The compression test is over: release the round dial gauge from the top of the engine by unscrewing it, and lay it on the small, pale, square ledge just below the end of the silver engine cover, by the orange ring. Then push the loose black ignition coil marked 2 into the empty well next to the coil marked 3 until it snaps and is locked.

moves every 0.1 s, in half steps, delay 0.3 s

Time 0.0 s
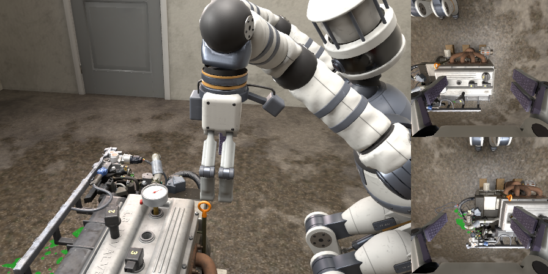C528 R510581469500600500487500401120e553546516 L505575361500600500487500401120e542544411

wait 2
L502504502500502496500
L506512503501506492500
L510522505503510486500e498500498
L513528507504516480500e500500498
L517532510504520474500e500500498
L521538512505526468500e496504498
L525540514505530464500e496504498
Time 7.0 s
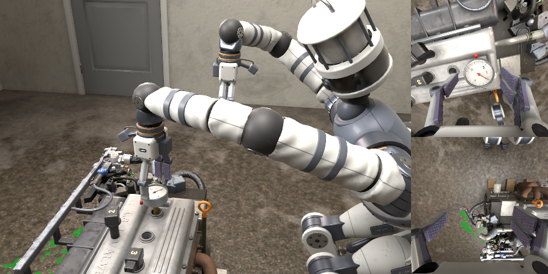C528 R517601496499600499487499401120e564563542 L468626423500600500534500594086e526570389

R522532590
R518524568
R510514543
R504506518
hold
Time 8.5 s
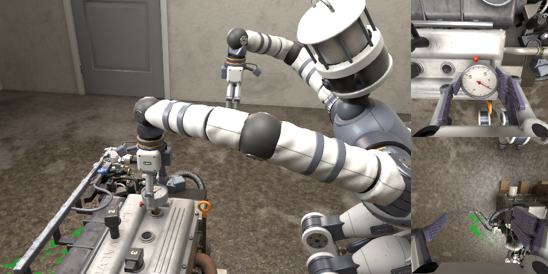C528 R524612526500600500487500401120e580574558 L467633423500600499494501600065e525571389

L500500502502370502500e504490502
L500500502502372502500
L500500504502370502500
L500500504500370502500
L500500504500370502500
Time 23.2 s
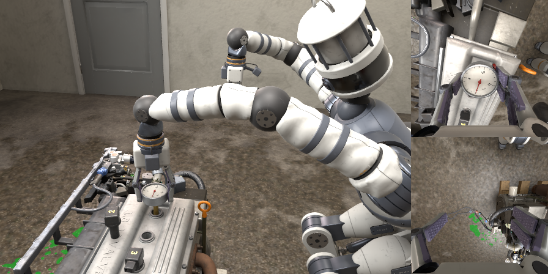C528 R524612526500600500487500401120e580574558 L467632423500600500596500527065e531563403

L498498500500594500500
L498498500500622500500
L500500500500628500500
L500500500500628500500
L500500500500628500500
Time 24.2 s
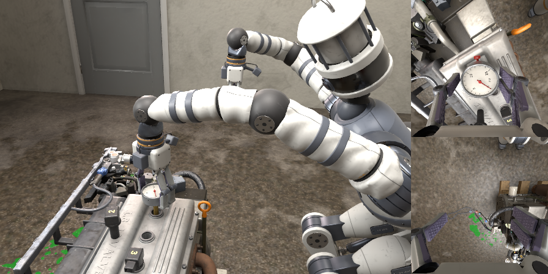C528 R524612526500600500487500401120e580574558 L467632423500600500572500431079e530564399

L500502500498626500500
L500500500498626500500
L500500500500626500500
L500500500500626500500
L500500500500628500500
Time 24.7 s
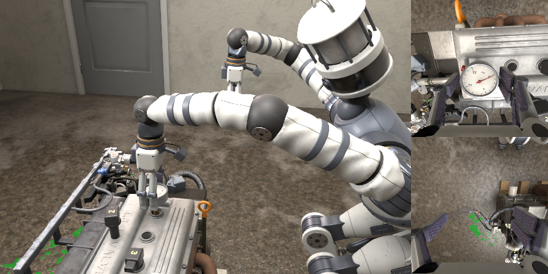C528 R524612526500600500487500401120e580575558 L467632423499600500473500404079e528565395

L500500500500628500500
L500500498500626500500e494512481
L500500500498626500500
L500500500498628502500
L500502500500626500500
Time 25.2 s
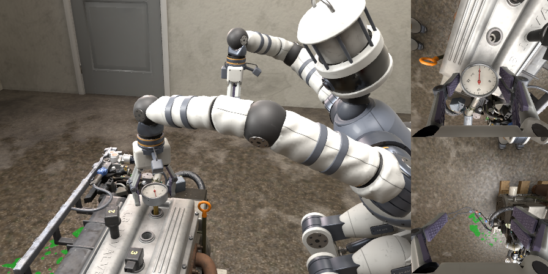C528 R524612526500600500487500401120e580575558 L467632423500600500402500479079e527567392

L500500500500628500500
L500500500500628500500
L500500500500626500500
L500502500500628500500
L500500500500620500477
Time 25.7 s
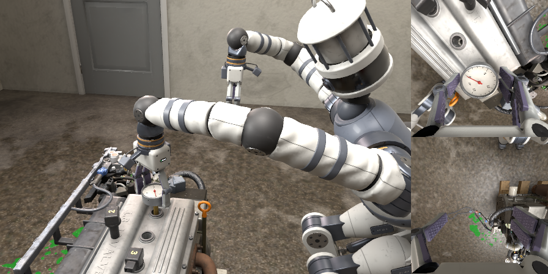C528 R524612526500600500487500401120e580574558 L467632423500600500436500577079e526570389

L500500500500578502500
L500500500500534500500
hold
hold
hold
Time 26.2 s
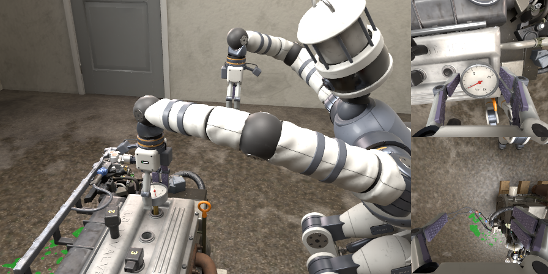C528 R524612526500600500487500401120e580574558 L467632423499600500529500596079e525571388

hold
hold
hold
hold
L500500500500452500500e498502500
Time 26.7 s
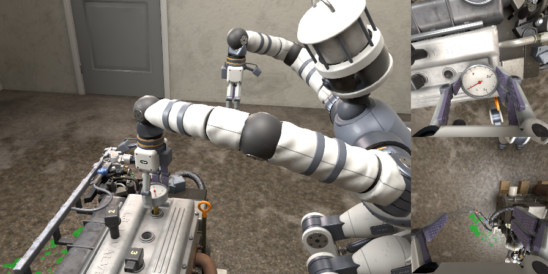C528 R524612526500600500487500401120e580574558 L467632423500600500530500595065e525571388

L500500500500404500500
L500500500500374500500
L500500500500374500500
L500500500500372500500
L500500500500372500500
L500500500500372500500
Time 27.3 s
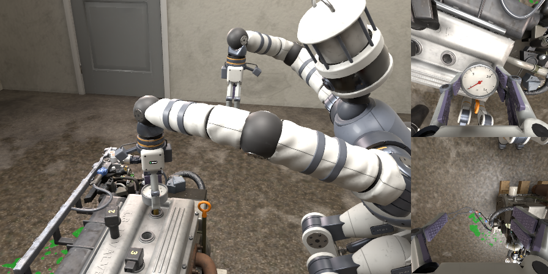C528 R524612526500600500487500401120e580574558 L467632423500600500469500595065e525571388

L500500502500374500500e504496504
L500500502500372500500
L500500502500372500500
L498500502500374500500
L498500502500372500500
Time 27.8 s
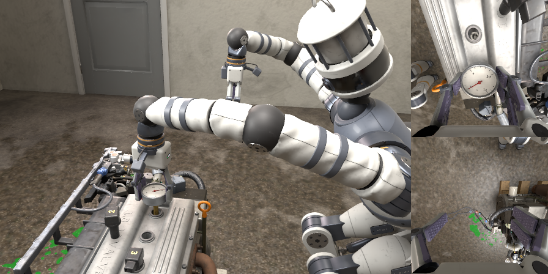C528 R524612526500600500487500401120e580574558 L467632423500600500401500517065e526568391

L498500500500372500500
L500500500500372500500
L500500500500372500500
L500500500500372500490
L500500500500374500500
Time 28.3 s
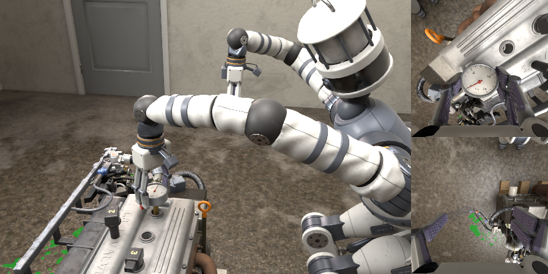C528 R524612526500600500487500401120e580574558 L467632423500600500439500421064e527566393

L500500500500374500500
L500500500500372500500
L500500500500372500500
L500500500500372500500e507496511
L500500502500372500500
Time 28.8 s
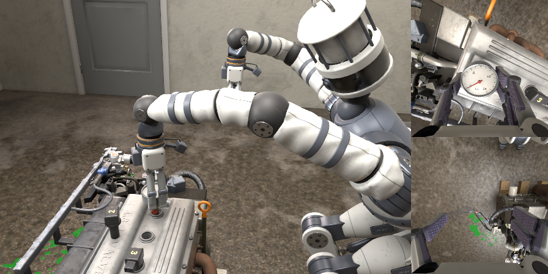C528 R524612526500600500487500401120e580574558 L467631423500600500541500409064e529564397

L500500502502374502500
L500500502500372502500
L498500502500372502500
L498500502500380502515
L498500502500422502500
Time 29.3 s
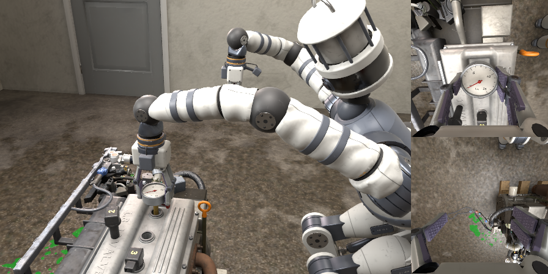C528 R524612526500600500487500401120e580574558 L467631423500600500600500493064e530563401

L498500502500476502500
L498500500500544500500
L500500500500594500500
L500500498500622500500
L500500500500626500500e494502475
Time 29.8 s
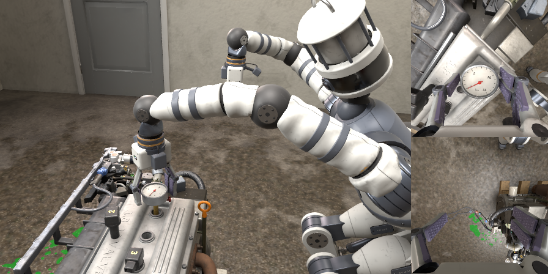C528 R524612526500600500487500401120e580574558 L467631423500600500584500554079e531563404

L500500500500626500500
L500500500500628500500
L500502500498626500500
L500500500500626500500
L500500500500626500500
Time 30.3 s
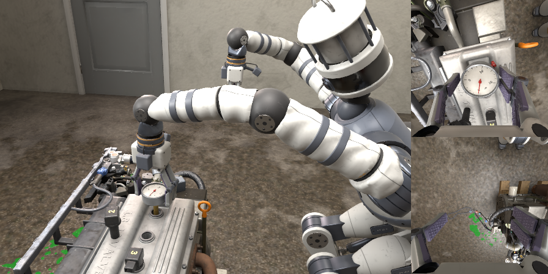C528 R524612526500600500487500401120e580574558 L467631423500600500590500456079e530563400

L500500500500626500500
L500500500500626500500
L500500500500624500500
L500500500500626500500
L500502500498626500500e493512483
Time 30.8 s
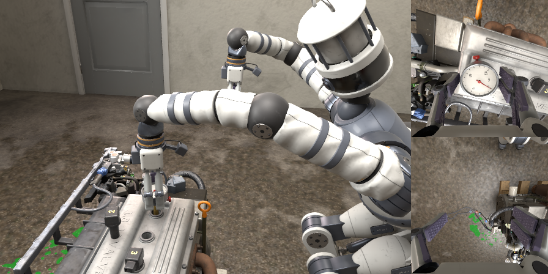C528 R524612526500600500487500401120e580574558 L467631423500600500504500400079e529564396

L500500500500626500500
L500500500500626500500
L500500500500626500500
L500500500498626500500
L500500500500624500500
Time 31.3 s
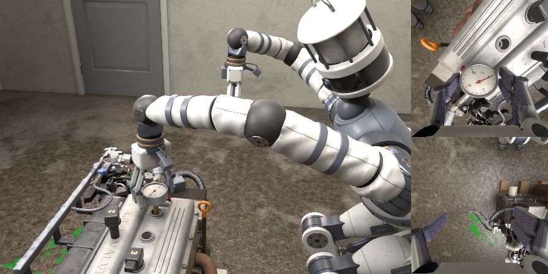C528 R524612526500600500487500401120e580574558 L467631423500600500414500449079e527567393

L502500500500626500500
L500502500500626500500
L500500500500628502500
L500500500500626502500
L500500500500626500500e495512492
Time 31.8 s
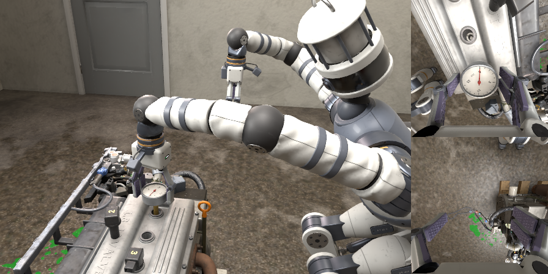C528 R524612526500600500487500401120e580574558 L467631423500600500414500551079e526569390

L500500500498626500500
L500502500498618500477
L500500500500580500500
L500500500500534500500
hold
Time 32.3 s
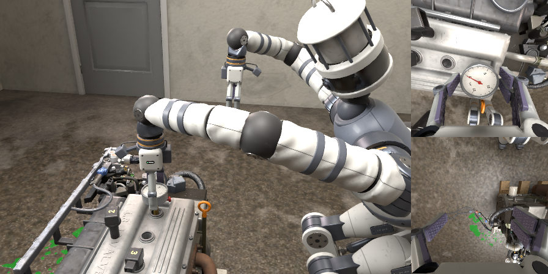C528 R524612526500600500487500401120e580574558 L467632423500600500504500600079e525571388

hold
hold
hold
hold
L500500500500452500500
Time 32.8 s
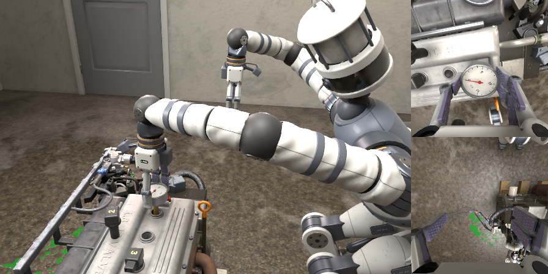C528 R524612526500600500487500401120e580574558 L467631423500600500528500596065e525571388

L500500500500404500500
L500500500500376500500e502498502
L500500500502372500500
L500500500502372500500
L498500502502372500500
L498500502502372500500
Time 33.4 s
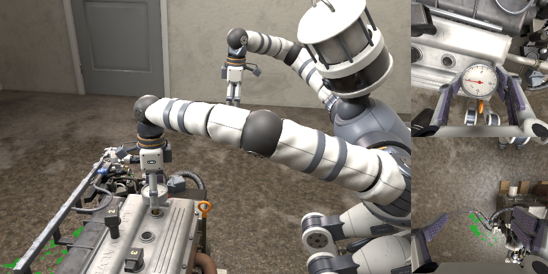C528 R524612526500600500487500401120e580574558 L467631423500600500478500598065e525570389

L498500502500372502500
L498500500500374502500
L498500500500374502500
L498500500500372502500
L498500500500372502500
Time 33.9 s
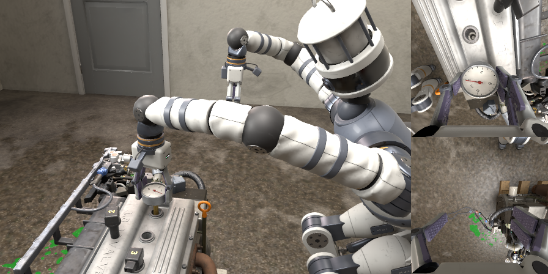C528 R524612526500600500487500401120e580574558 L467631423500600500403500526065e526568391

L498500500500372502500
L498500500500372502500e501494508
L498500500500374500500
L498500500500372500500
L498500500500372500500
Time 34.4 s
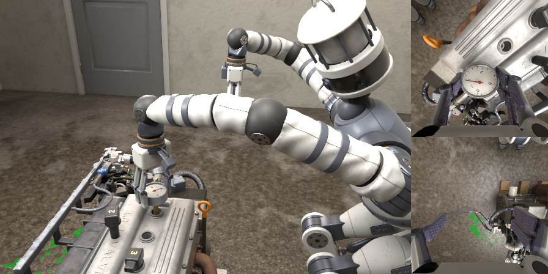C528 R524612526500600500487500401120e580574558 L467631423500600500432500427065e528566394

L498500500500372500500
L498500500500372500500
L498500500500372500500
L498500500500374500500
L498500500500374500500
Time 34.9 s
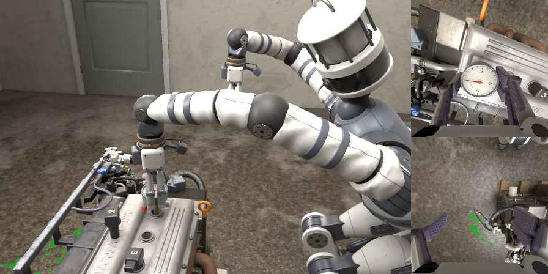C528 R524612526500600500487500401120e580574558 L467631423500600500542500409065e529564398

L498500498500372500500
L498500500500372500500
L500500500500372500500
L500500500500382500514
L500500500500424500500
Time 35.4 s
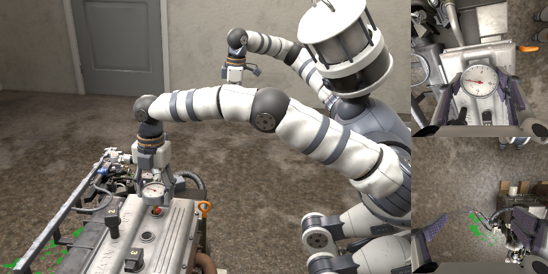C528 R524612526500600500487500401120e580574558 L467631423500600500599500484065e530563401

L500500500498478500500
L500500500498544500500e495502488
L500500500498594500500
L500500498500620500500
L500500500500628500500
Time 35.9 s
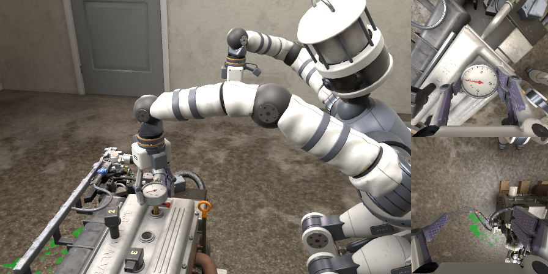C528 R524612526500600500487500401120e580574558 L467631423499600500583500556066e532563404

L500500500500626500500
L500500500500626500500
L500500500500628500500
L500500500498626500500
L500500500498626500500
